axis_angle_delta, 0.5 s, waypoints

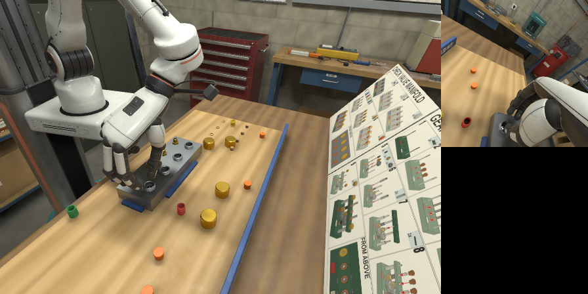R 477 -370 91, -1 0 -100, -58 -82 1, 18, tips 21 47 176, 34 86 178, 9 86 178, -14 57 88, -31 57 79. Base. Camera 694 -722 454, -10 81 -58, 99 16 6

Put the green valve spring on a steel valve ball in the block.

position: -13.9 -7.5 1.3; rotation: 0.01 -0.01 1.00 27.9; gripper: 2.3; thumb: 0.0 -0.2 0.0; index: 0.0 0.3 0.0; middle: 0.1 0.3 0.0; ring: 0.0 0.0 0.6; little: 0.0 0.0 0.4
base: 0.0 0.0 0.0
